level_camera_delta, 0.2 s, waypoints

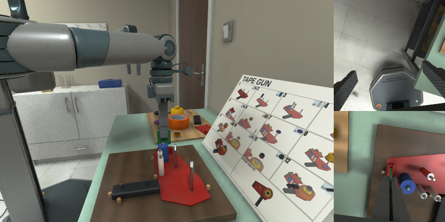R -17 236 510, 0 100 0, 16 0 -99, 2. L -227 94 1189, 0 100 0, 60 0 -80, 128. Base. Camera 334, -1 30 95, 100 3 0

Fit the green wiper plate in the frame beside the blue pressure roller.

R500506500500500500499 L500500500 B500500500
